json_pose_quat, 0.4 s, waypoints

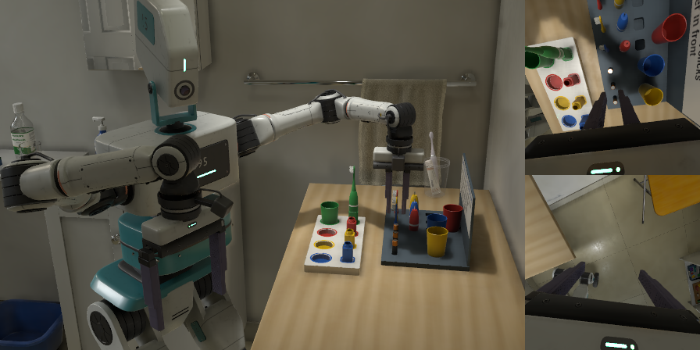R 498 -353 250, 0 0 -100, 0 -100 0, 128. L 424 447 125, 0 -1 -100, 88 48 -1, 28. Base. Camera 1215 -937 816, -64 69 -35, 74 67 -4
{"right": {"position": [0.498, -0.353, 0.250], "rotation": [0.000, 1.000, 0.000, 0.000], "gripper": 0.128}, "left": {"position": [0.424, 0.447, 0.125], "rotation": [0.004, 0.508, 0.861, -0.006], "gripper": 0.028}, "base": [0.000, 0.000, 0.000]}

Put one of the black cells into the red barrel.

{"right": {"position": [0.497, -0.353, 0.250]}, "left": {"position": [0.424, 0.448, 0.056], "rotation": [-0.002, 0.507, 0.862, 0.001]}}
